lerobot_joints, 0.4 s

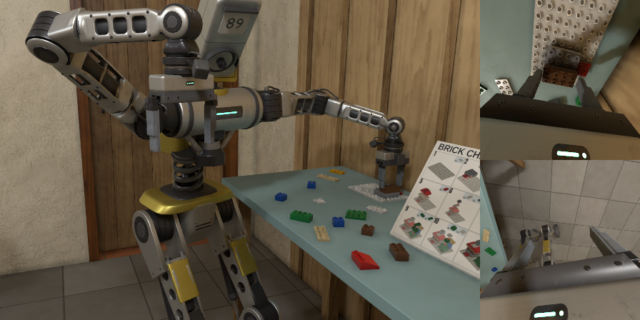R joints -13 128 30 104 -51 92 -151, 369 -321 343, 0 0 -100, 0 -100 0, 110. L joints 96 101 -110 80 -89 76 -41, 264 640 56, 1 0 -100, 33 94 0, 67. Torso joints 351. Base. Camera 1036 -780 497, -72 65 -23, 67 74 1
{"right_j1.pos": -13.4, "right_j2.pos": 128.4, "right_j3.pos": 30.5, "right_j4.pos": 103.6, "right_j5.pos": -50.7, "right_j6.pos": 92.2, "right_j7.pos": -150.6, "right_grip.pos": 100, "left_j1.pos": 96.0, "left_j2.pos": 101.4, "left_j3.pos": -109.8, "left_j4.pos": 79.6, "left_j5.pos": -88.5, "left_j6.pos": 75.8, "left_j7.pos": -41.2, "left_grip.pos": 61, "t1.pos": 351.0, "forward.pos": 0.0, "left.pos": 0.0, "turn_left.pos": 0.0}

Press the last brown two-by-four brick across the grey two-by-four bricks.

{"right_j1.pos": -13.4, "right_j2.pos": 128.4, "right_j3.pos": 30.4, "right_j4.pos": 103.7, "right_j5.pos": -50.8, "right_j6.pos": 92.2, "right_j7.pos": -150.6, "right_grip.pos": 100, "left_j1.pos": 96.2, "left_j2.pos": 102.0, "left_j3.pos": -107.9, "left_j4.pos": 80.8, "left_j5.pos": -89.2, "left_j6.pos": 77.7, "left_j7.pos": -40.5, "left_grip.pos": 58, "t1.pos": 351.5, "forward.pos": 0.0, "left.pos": 0.0, "turn_left.pos": 0.0}
